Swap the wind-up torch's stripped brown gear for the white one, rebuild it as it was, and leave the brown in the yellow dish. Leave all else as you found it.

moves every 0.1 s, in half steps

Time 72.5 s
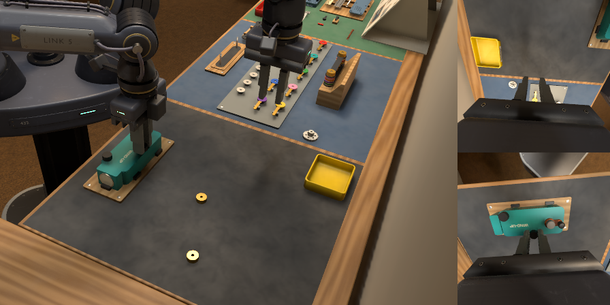C540 R468650423500600500540500592016e392582407 L529630442500600500409500541023e490543505

hold
R499498501500500500500
hold
R496498501
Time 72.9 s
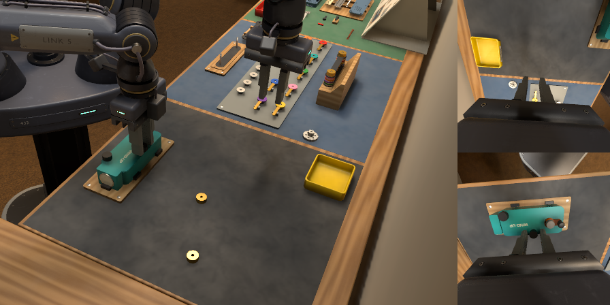C540 R469649423500600500540500592026e392582407 L529630442500600500409500541023e490543505

R496496501500504500500
R497482500500530500500
R497468503500558500540
R494466508500582500540e497472514
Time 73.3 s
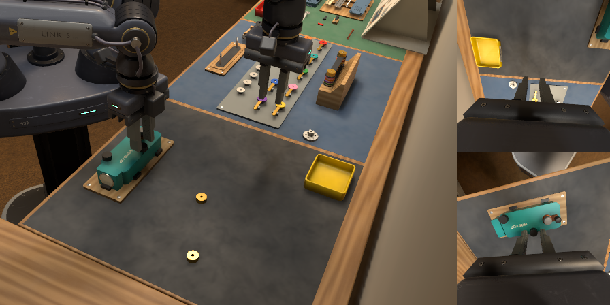C540 R468646424500600500558500581026e392579409 L529630442500600500409500541023e490543505

R493474513500598500540e497472517
R491486517500602500540e498472518
R490494521500606500540e498470518
R490498524500604500539e498472518
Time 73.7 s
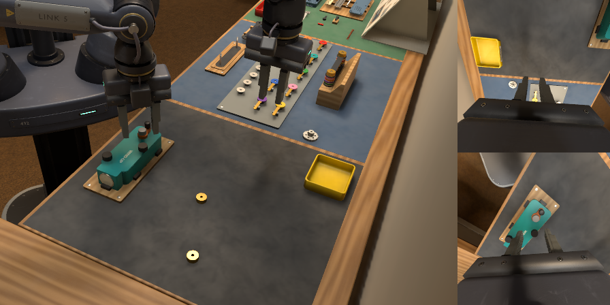C540 R467643427500600500598500522052e391572412 L529630442500600500409500541023e490544505

R490498524500598500500
R490498518500580500500
R493498513500558500500
R494500506500532500500
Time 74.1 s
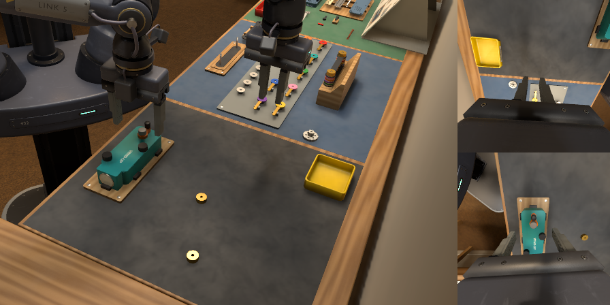C540 R466643430499600500593500463077e391567416 L529630442500600500409500541023e490544505

hold
R497498503500502500500
hold
hold
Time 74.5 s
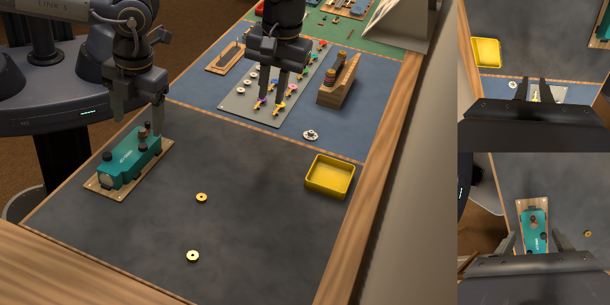C540 R466643431499600500591500458077e391566417 L529630442500600500409500541023e490544505

R497500500
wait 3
R497520500
R497540500
R499546499
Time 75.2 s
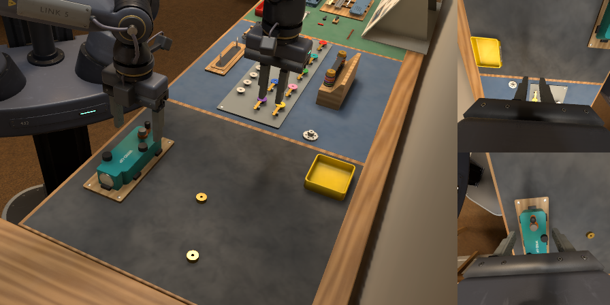C540 R466647431499600500591501459077e392568416 L529630442500600500409500541023e490544505

R499538499
R499530501
R497526503
R499514501
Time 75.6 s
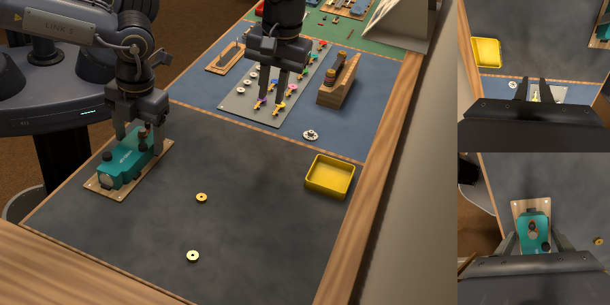C540 R466655431499600500591500459077e394571415 L529630442500600500409500541023e490544505

hold
R497498500
R497498500501500499477
hold
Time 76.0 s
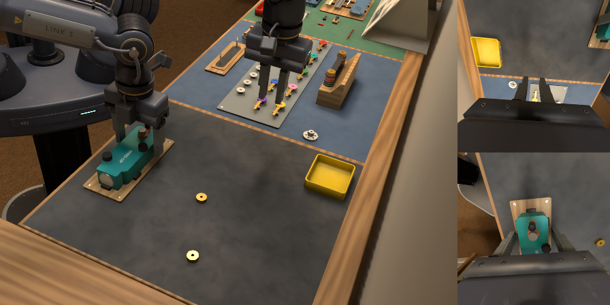C540 R466655430500600500591500459076e394571415 L529630442500600500409500541023e490544505

hold
hold
hold
hold
R497498503500500500495
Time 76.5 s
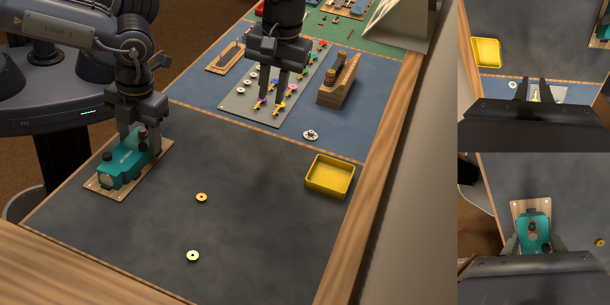C540 R466655430500600500591500459058e393571414 L529630442500600500409500541023e490544505

hold
hold
hold
R497496500
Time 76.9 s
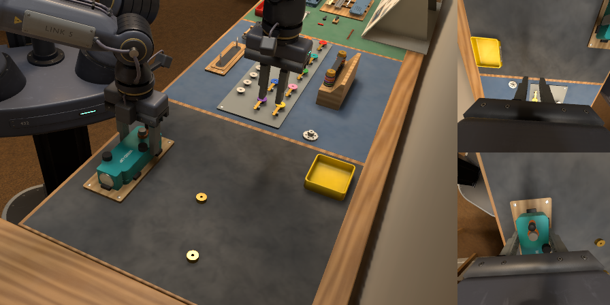C540 R466655431500600500591500459058e393571415 L529630442500600500409500541023e490544505

R499492499
R499490499e500504497
R499490501e500504497
R497492503
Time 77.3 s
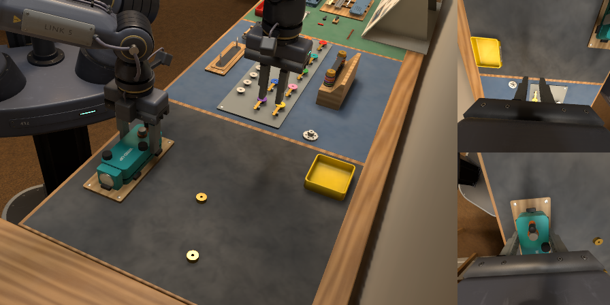C540 R466654430500600500591500459058e393571414 L529630442500600500409500541023e490544505

hold
hold
hold
hold
R497486500
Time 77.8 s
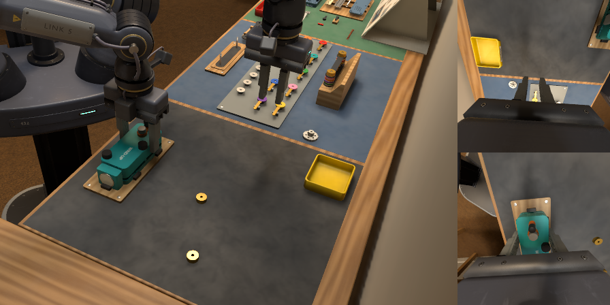C540 R466653431500600500591500459058e393571414 L529630442500600500409500541023e490544505

R497472500
R499464501
R497462497 L492500500
R496462482 L468504492
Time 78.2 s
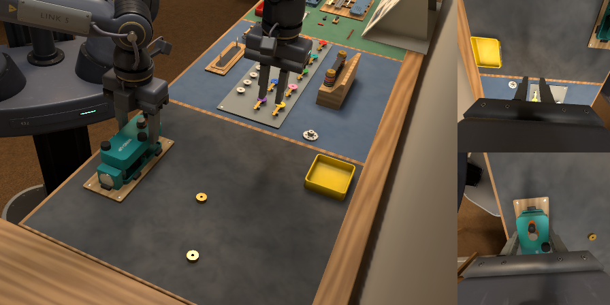C540 R466647430500600500591500459058e391568415 L528630442500600500409500541023e490544505

R494466459 L439510484
R488482431 L414516477
R487496409 L400520474
R486504402 L394520472
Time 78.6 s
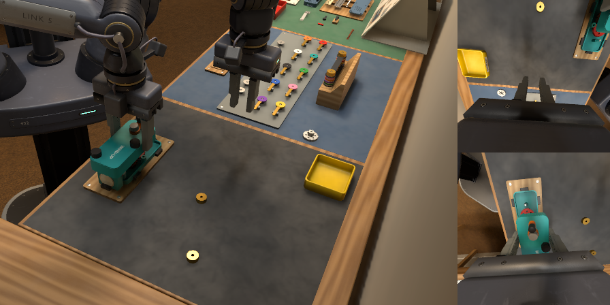C540 R464643417500600501591501459058e388569413 L512633437500600500409500541023e487542504

R487506404e486528474 L396520473
R487506401497500500500e490530476 L394520474
R487506401e495530477 L393520473
R486504405 L396520473
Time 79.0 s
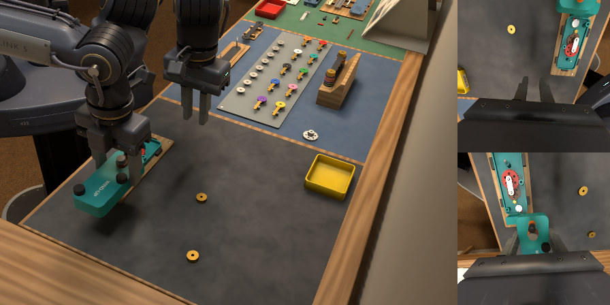C540 R462645396500600500591501459058e385575408 L490638431500600500409500541023e484541500

R487504406 L394520474500502500500
R488504425 L400520474
R492502449 L408518477
R496498473 L427514482
